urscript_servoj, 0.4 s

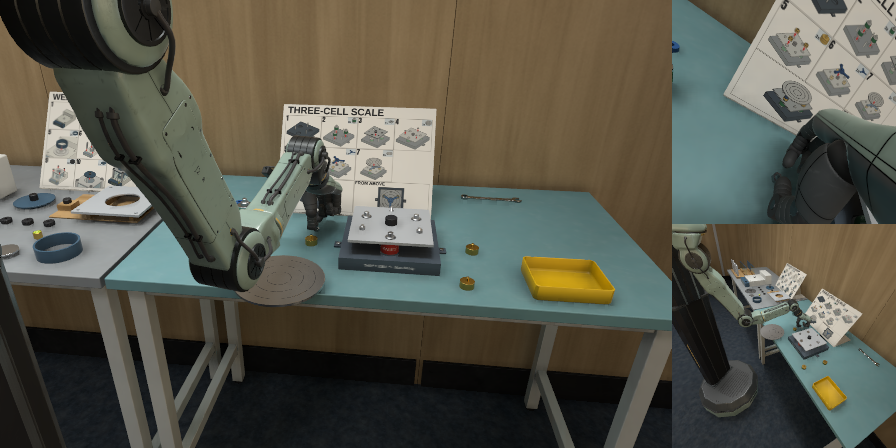R joints -40 21 87 0 -71 0, 556 431 864, 0 0 -100, 76 65 0, 6, tips 22 38 128, 24 74 130, 8 53 87, -13 48 78. Torso joints 675. Base. Camera 19 -536 1405, 47 77 -44, 86 -52 0
servoj([-0.7060, 0.3721, 1.5129, 0.0002, -1.2405, -0.0003])
rq_move(242)
set_thumb([0.022, 0.038, 0.128])
set_index([0.024, 0.074, 0.130])
set_middle([0.008, 0.053, 0.087])
set_ring([-0.013, 0.048, 0.078])
set_torso([0.675])
set_base([0.000, 0.000, 0.0000])

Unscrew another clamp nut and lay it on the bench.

servoj([-0.7451, 0.4080, 1.6558, -0.2499, -1.4646, 0.3682])
rq_move(238)
set_thumb([0.022, 0.037, 0.129])
set_index([0.023, 0.075, 0.131])
set_middle([0.008, 0.053, 0.089])
set_ring([-0.013, 0.048, 0.079])
set_base([0.000, 0.000, -0.0001])
